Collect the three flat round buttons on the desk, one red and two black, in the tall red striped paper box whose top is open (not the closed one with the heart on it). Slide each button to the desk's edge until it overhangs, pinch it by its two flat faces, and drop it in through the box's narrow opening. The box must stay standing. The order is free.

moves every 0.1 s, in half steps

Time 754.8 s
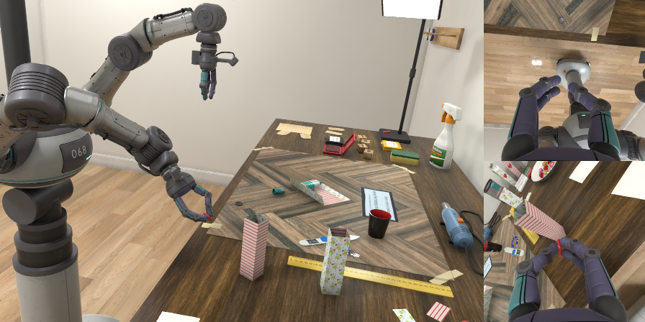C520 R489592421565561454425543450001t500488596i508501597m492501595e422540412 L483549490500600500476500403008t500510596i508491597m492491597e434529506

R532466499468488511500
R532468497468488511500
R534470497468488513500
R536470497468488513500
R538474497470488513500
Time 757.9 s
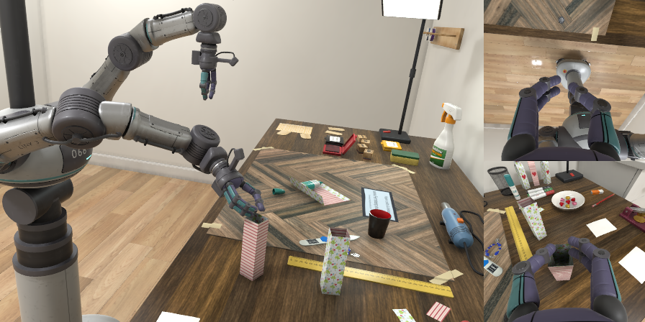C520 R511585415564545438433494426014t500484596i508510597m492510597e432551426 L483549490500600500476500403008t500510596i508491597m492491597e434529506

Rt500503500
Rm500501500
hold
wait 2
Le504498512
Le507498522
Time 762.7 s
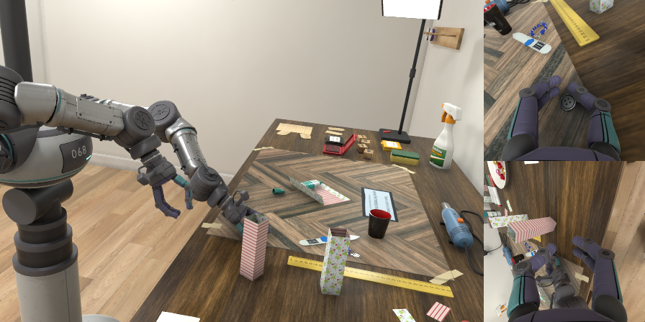C520 R478589420556580480419558507018t500485596i508514597m492514597e411539398 L519616448580551468448533421008t500509596i508491597m492491597e456570503

L465500517506500514500
L457498521507500520500
L449498524509500524500
L443498528511500528500t500502501
L441498530511500528500
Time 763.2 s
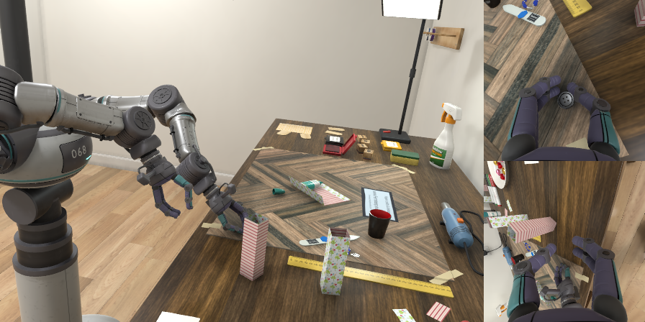C520 R478589420556580480419558507018t500485596i508514597m492514597e411539398 L507616454568568473442528423007t500509596i508491597m492490597e457561510

L443500530509500522500
L447500526508500514500t500502501
L453500525t500503501
L459502521
L467504517
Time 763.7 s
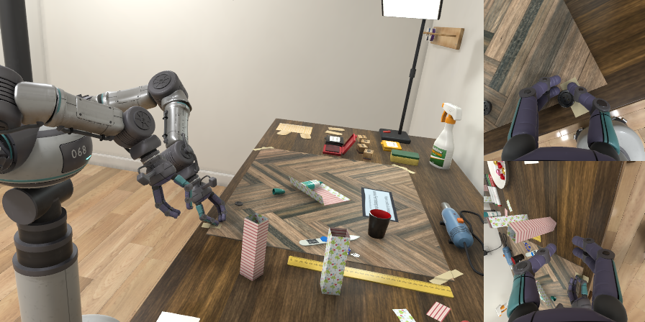C520 R478589420556580480419558507018t500485596i508514597m492514597e411539398 L493616461560576476439525425007t500509596i508491597m492490597e455554517

L474506513e501500518
L480506509t500504501e503506516
R500496504 L486504506t500501500e504508512
R502488514502500500500 L494494502m500502499e504508512
R503480528 L500482502t500500501e501502516
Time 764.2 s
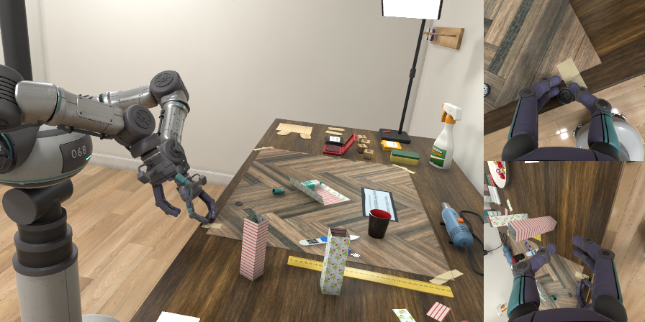C520 R478588421556580480419558507018t500485596i508514597m492514597e411538399 L489616463560576477439525425009t500511596i508491597m492490597e456555520

R506488552504502500500 L504464510t500499500e495486522
R510504574504504498500 L505450524e487470532
R509526588506504498500 L510446550
R509540590508504498500 L516450577m500500501
R509548590508504498500 L517454593
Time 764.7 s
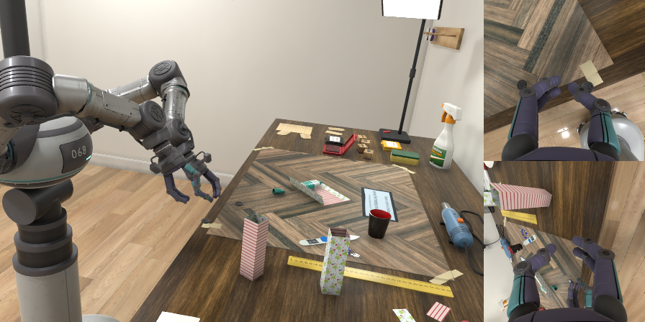C520 R481591440556581482420559512018t500485596i508514597m492514597e419538411 L491604473560576476439525425008t500510596i508491597m492491596e452548532

R509554586506502498500 L519458599
R507556584506502498500 L519460601
R507558582508504498500 L519460601
R508562568 L517462595
R506564548504502498500 L515466585
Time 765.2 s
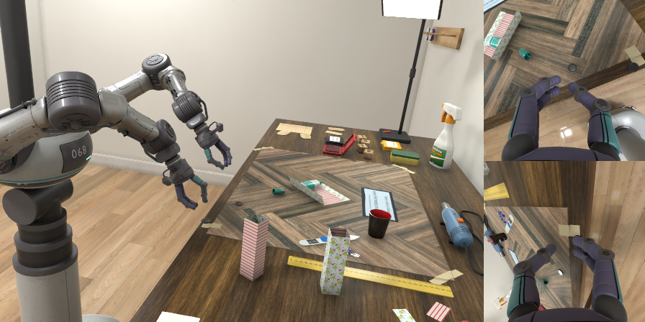C520 R483607462557581485421559518018t500485596i508514597m492514597e430546428 L496594499560576476439525425008t500510596i508491597m492491597e442547556

R505556524 L512474568
R502544508502500500500 L508480550
R500526500 L505488526
hold
L500500500500500500500
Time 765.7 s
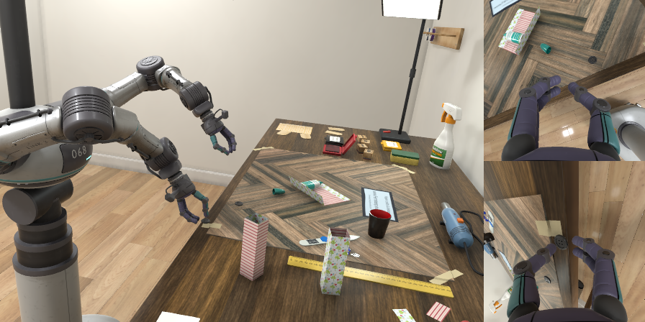C520 R484616465557581486421559519018t500485596i508514597m492514597e433552432 L498589510560576476439525425008t500510596i508491597m492491597e436550563

L500500500
hold
R502500500
R504506500
R506512498500502500500
R506514498
R504510500500500498500
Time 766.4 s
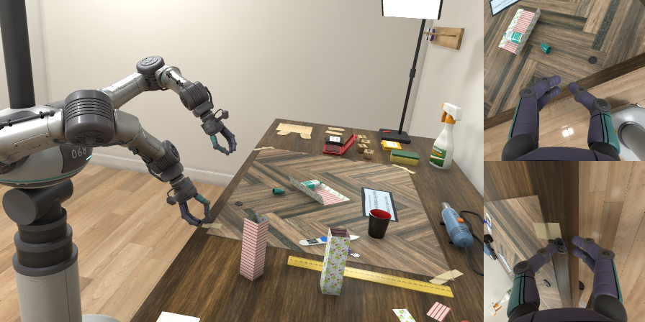C520 R485618465557581486421559520018t500485596i508514597m492514597e434553432 L498589511560576476439525425008t500510596i508491597m492491597e436550563

R498506500498500492500
R492504502497500484500
R490504502495500478500
R492504502495500476500
R492504502495500478500
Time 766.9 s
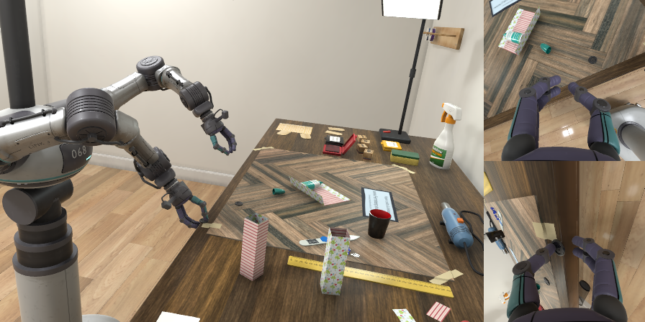C520 R484619465568571483431570517019t500484596i508514597m492514597e434553435 L498589511560576476439525425008t500510596i508491597m492491597e436550563

R492502502495500482500t500502500
R494500502498500488500
R498500500
R500500500500500500500
Ri500498500m500498500
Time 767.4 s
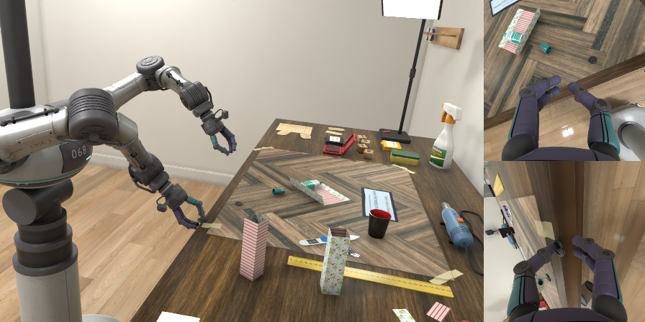C520 R483620465574564482438577516018t500485596i508514597m492514597e434553437 L498589511560576476439525425008t500510596i508491597m492491597e436550563

R500500500i500494500m500495500
Rm500495500
Rt500501500i500494500m500495500
Ri500494500m500495500
Ri500494500m500495500
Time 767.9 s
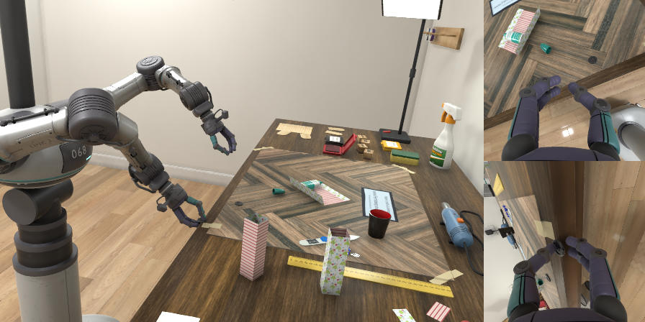C520 R483620465574564482438577516011t500485596i508506597m492508597e434553437 L498589511560576476439525425008t500510596i508491597m492491597e436550563

Ri500494500m500494500
Rm500494500
Rt500506498i500497498m500497498
Rt500509497i500496497m500497497
hold
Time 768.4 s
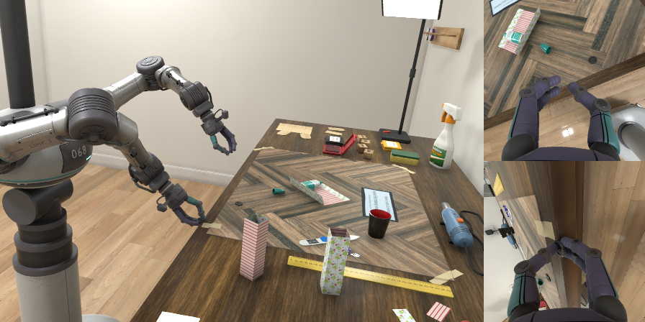C520 R483620465574564482438577516004t500486596i508501596m492502596e434553437 L498589511560576476439525425008t500510596i508491597m492491597e436550563

Rt500509498i500495498m500496499
Rt500509497m500495498
Rt500510497i500493497m500494498
Rt500511496m500494497
R500500500t500512495i500492496m500494497
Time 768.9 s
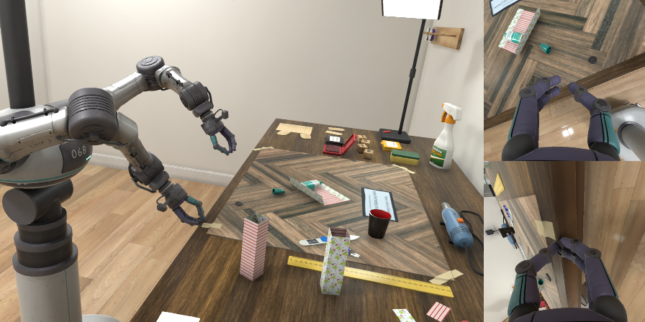C520 R483619465575564482438577516002t500488596i508501596m492501596e434553437 L498589511560576476439525425008t500510596i508491597m492491597e436550563

R500496500t500513494i500491495m500493496
R498494500t500513494
R498492500m500492496
hold
hold
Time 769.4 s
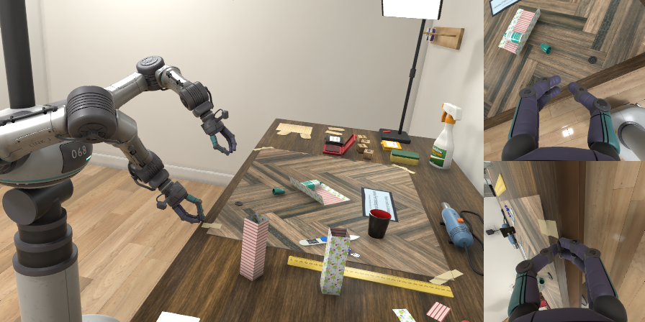C520 R482618465574564482438576516000t500489595i508499595m492500595e433552437 L498589511560576476439525425008t500510596i508491597m492491597e436550563

R500498500
Rm500494498
hold
hold
R502480498492498502500t500510496i500496498m500497498
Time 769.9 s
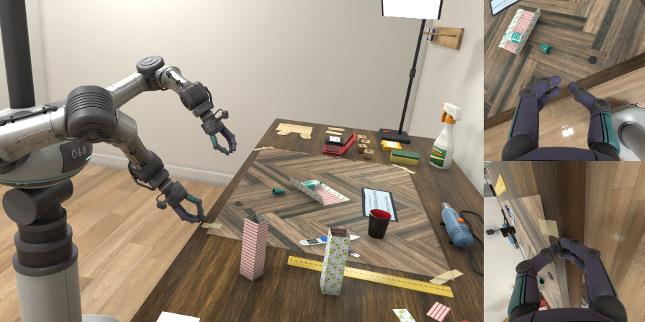C520 R482618465574564482437576515000t500489595i508499595m492500595e433552437 L498589511560576476439525425008t500510596i508491597m492491597e436550563

R506458494484494505500t500508497i500497499m500498498
R510450484476490509500t500506498i500498500m500499499
R515452474472488511500t500505499i500499500
R519456467468488513500t500504499i500498499m500499500
R521460461466488513500
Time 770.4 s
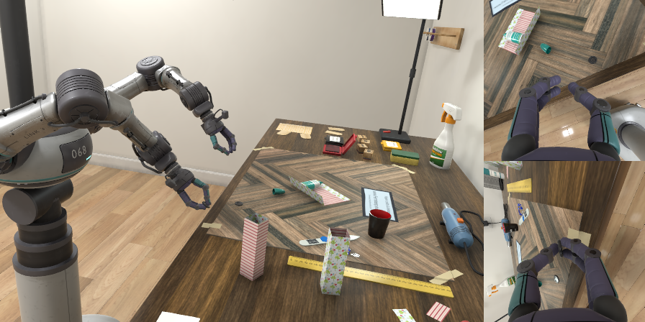C520 R486606459570566472430571491001t500489596i508501596m492502596e429545436 L498589511560576476439525425008t500510596i508491597m492491597e436550563

R523464459466488513500t500503499m500499500
R521464459468488513500i500498499
R521464459468488513500i500499500
R521464457468488513500i500498500
R521464459466488513500m500498499
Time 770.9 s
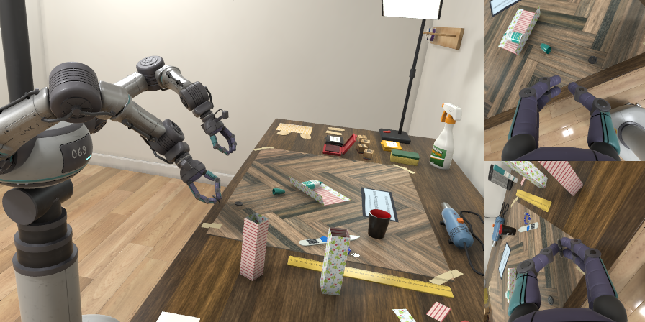C520 R492596448566564460425555463001t500489596i508501597m492502596e428542433 L498589511560576476439525425008t500510596i508491597m492491597e436550563

R521464459466486513500
R521466459468486513500t500504499
R521466457468488513500
R523466457466488513500
R523468457466488513500
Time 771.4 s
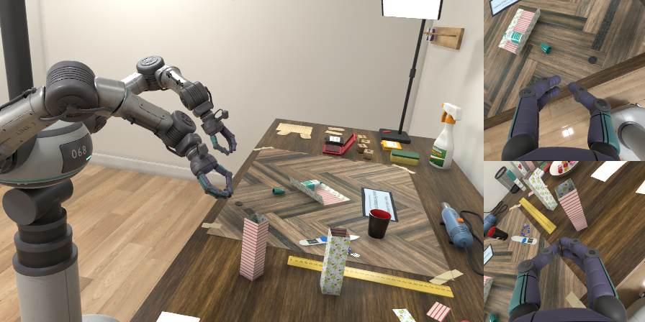C520 R498587436564558449425531441001t500489596i508501597m492502596e427541431 L498589511560576476439525425008t500510596i508491597m492491597e436550563

R523472457468488513500
R523474455468488513500
R524476453468486513500
R524480451468486511500
R523488455470488511500
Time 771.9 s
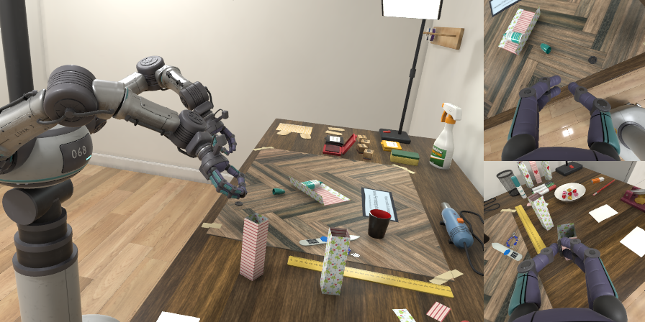C520 R504581424564548441431503428001t500489596i508501597m492502596e428542429 L498589511560576476439525425008t500510596i508491597m492491597e436550563

R521494461474492509500
R513498476484494505500
hold
hold
Rt500504498m500499500
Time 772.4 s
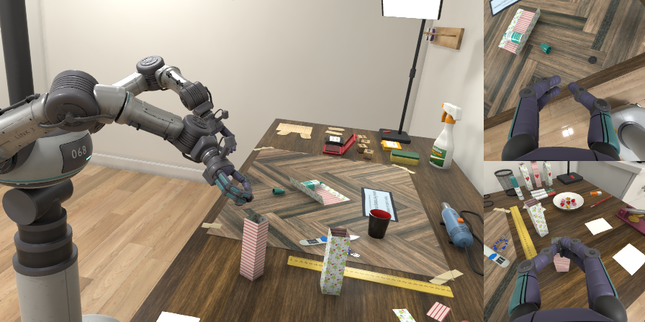C520 R507581420565545439434493425001t500489596i508501597m492502596e429544428 L498589511560576476439525425008t500510596i508491597m492491597e436550563

R500500500
R510504492502502500500
R520508485
R523514483
R516516485
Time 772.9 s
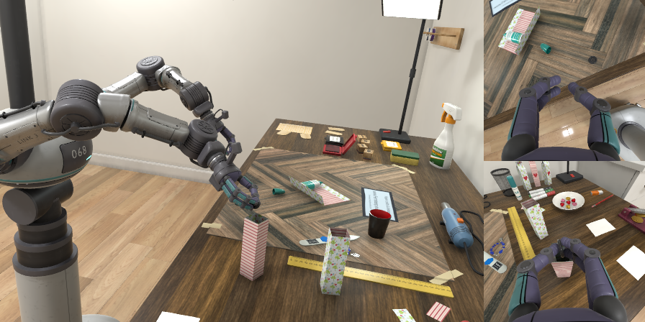C520 R510583417564546438433494426001t500489596i508501597m492502596e431548428 L498589511560576476439525425008t500510596i508491597m492491597e436550563

R510514490
R504508496t500503499
R500504500t500501500i500499500m500499500
Rt500499500i500501500m500501500
hold
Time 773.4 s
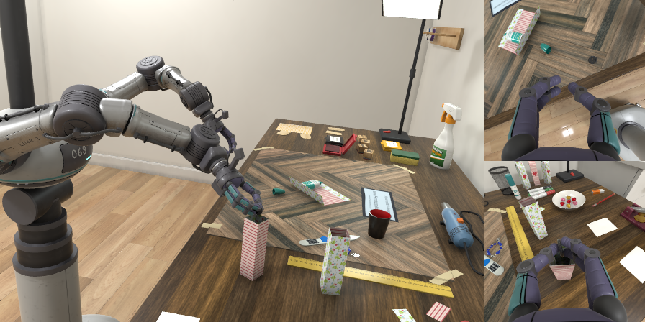C520 R511585416564546438433494426003t500488596i508502597m492503596e432550428 L498589511560576476439525425008t500510596i508491597m492491597e436550563

Rt500499500i500501500m500501500
Rt500499500i500502500m500502500
Rt500497500i500503500m500504500
Rt500497500i500507500m500508500
Rt500498500i500509500
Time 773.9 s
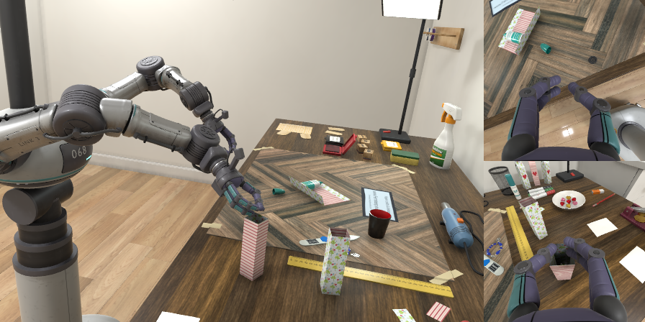C520 R511585416564546438433494426010t500485596i508506597m492508596e432550428 L498589511560576476439525425008t500510596i508491597m492491597e436550563

Rt500501500i500507500
hold
Rt500502500
hold
hold
R494482504506502498500t500498500i500503500m500503500 L508512484500484500500
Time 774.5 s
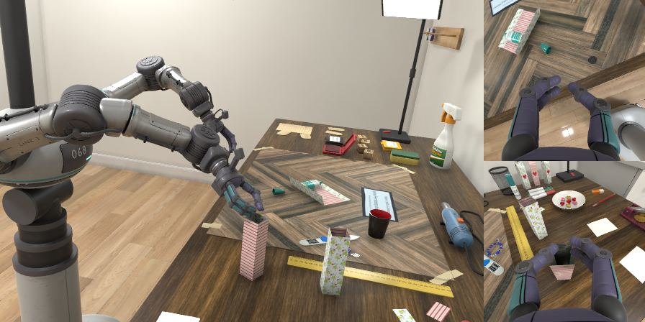C520 R511584416564546438433494426013t500487596i508512597m492512596e432550428 L498590510560576477440525424008t500510596i508491597m492491597e436550563

R488466508514506496500 L517524471500470502500
R476470515522512495500i500502500 L519530463500464502500
R465480525528516493500 L519530463500462500500
R459490529530516493500 L519532461500462498500
R457496529532516493500 L521532461500462500500
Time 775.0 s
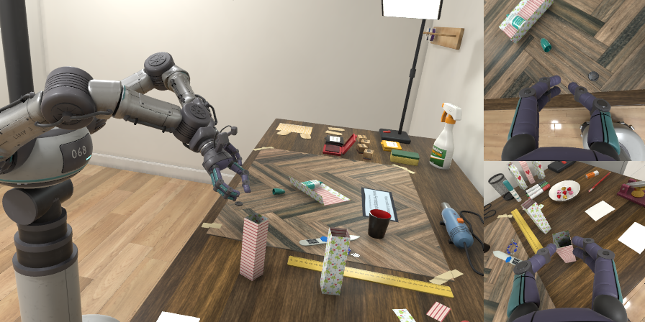C520 R503579422560556443425514435018t500485596i508514597m492514596e428543426 L503598501564576498468525409008t500510596i508491597m492491597e446546547

R457502531532516493500e478468495 L521530463500462500500
R457506531532516493500 L519530463500462500500
R459510529532516493500 L519530463500462500500
R459512527532516493500 L521530463500464500500
R461516529532516493500 L519530465500478500500
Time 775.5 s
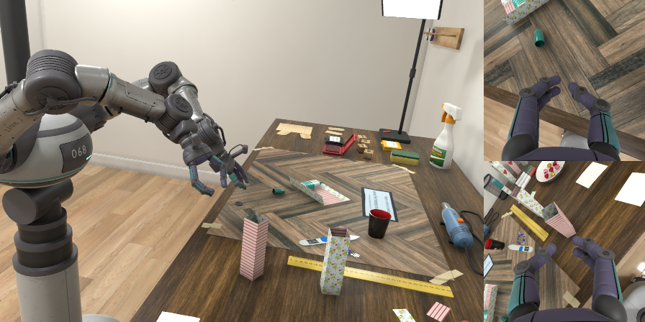C520 R492581430557568453419536455018t500485596i508514597m492514596e422536424 L509606491561577519500525403008t500510596i508491597m492491597e454549527

R461520527530516493500 L515526468
R465520525528514495500 L511516480
R469518521526512495500
R482512511516508497500
hold
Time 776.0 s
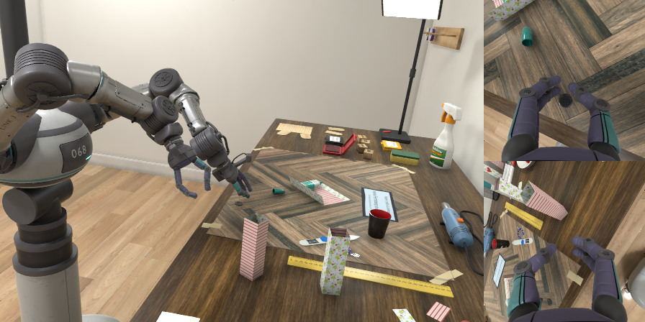C520 R485586435555574461417548472018t500485596i508514597m492514596e419533421 L511609488561577520501525403008t500510596i508491597m492491597e456553520

hold
hold
L500518506498498500500e504512508
L500534512e508522510
L500534512e508522510
L498522508e508520510
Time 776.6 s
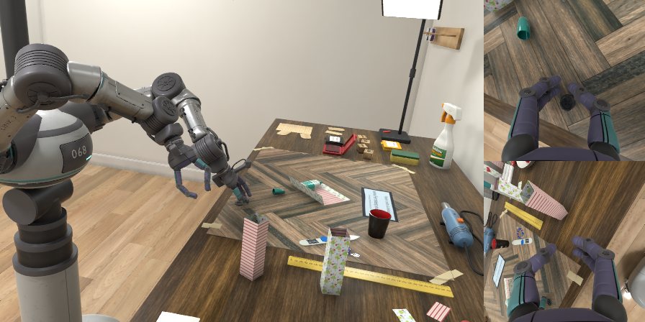C520 R485586435555574461417547472018t500485596i508514597m492514596e419533421 L511614490561577520501524403008t500510596i508491597m492491597e457556522

L490512500e507526518
R498500502 L484504492e507532520
L476502485m500500499e507534516
L471502479e508540512
L467502475500504500500e506538510
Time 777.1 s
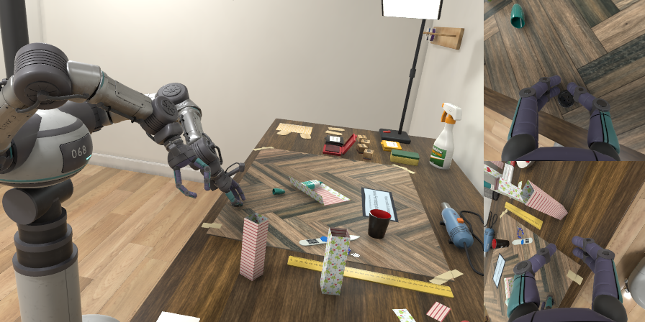C520 R485586435555574461417547472018t500485596i508514597m492514596e419533421 L506616487561577520501524403007t500509596i508491597m492491597e459564526

L465500473500508500500t500502501e504532508
L469500477500520500500t500503501e502516512
L473500481500530500500e499504516
R500500500 L474500487500536500500
L474500489500536500500t500503501
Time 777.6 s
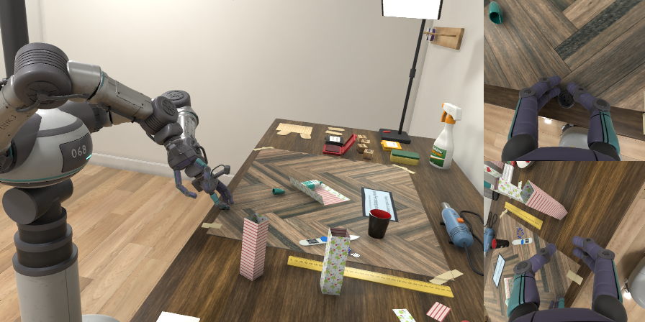C520 R485586435555574461417547472018t500485596i508514597m492514596e419533421 L499616481564577507482524405007t500509596i508491597m492491596e459568530

L476502493500534500500
L476506495500532500500t500503501
L480506497500526500500
L486500498500518500500
L492492500500510500500
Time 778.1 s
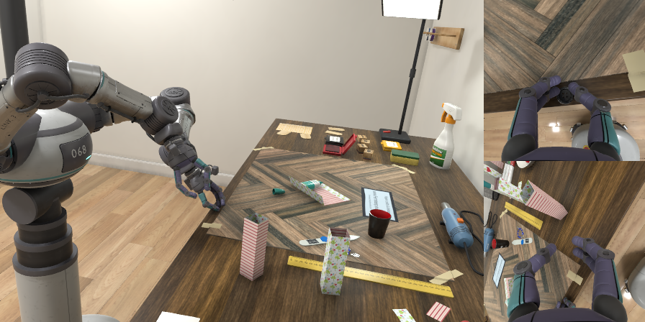C520 R485586435555574461417547472018t500485596i508514597m492514596e419533421 L493616480564576491459524412009t500511596i508491597m492490596e458567536

R500498502 L498482502m500501501
R500488514504502500500 L502466508t500499500
R501480532508504498500 L503454518t500498499
R504488558514508496500 L507448542
R503506580520510495500 L512450566e472486565
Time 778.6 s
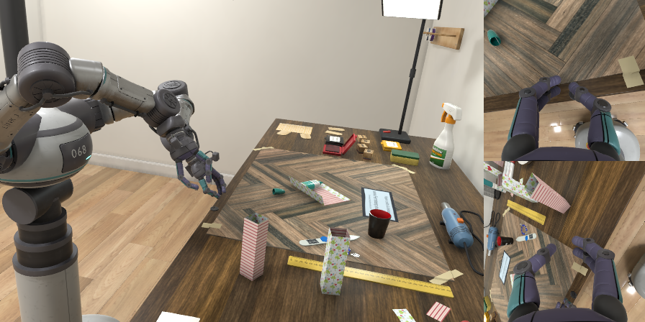C520 R486584442555575464416550477018t500485596i508514597m492514596e420533425 L494607484564576490457524413008t500510596i508491597m492491597e455562542

R503528590524512495500 L515454583e464494577
R503546590526514495500 L517456591
R503556588528514495500 L517456593
R503560586528514493500 L515460591
R503562584526512493500 L515462583
